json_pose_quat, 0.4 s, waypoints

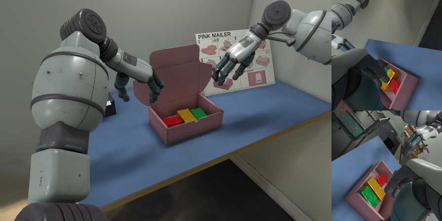R 826 -216 186, 30 8 -95, -8 100 6, 63, tips 22 16 153, 30 99 155, 6 99 155. L 841 136 191, 32 -15 -94, 44 90 0, 61, tips 21 -17 153, 30 -99 155, 6 -99 154. Base. Camera 252 357 541, 74 -40 -54, -47 -88 0
{"right": {"position": [0.826, -0.216, 0.186], "rotation": [0.154, -0.037, 0.987, 0.034], "gripper": 0.063, "thumb": [0.022, 0.016, 0.153], "index": [0.030, 0.099, 0.155], "middle": [0.006, 0.099, 0.155]}, "left": {"position": [0.841, 0.136, 0.191], "rotation": [0.174, 0.220, 0.959, -0.041], "gripper": 0.061, "thumb": [0.021, -0.017, 0.153], "index": [0.030, -0.099, 0.155], "middle": [0.006, -0.099, 0.154]}, "base": [0.000, 0.000, 0.000]}

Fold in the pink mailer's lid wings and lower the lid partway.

{"right": {"position": [0.832, -0.248, 0.192], "rotation": [0.171, -0.197, 0.965, 0.037]}, "left": {"position": [0.841, 0.136, 0.192], "gripper": 0.062, "middle": [0.006, -0.100, 0.154]}}
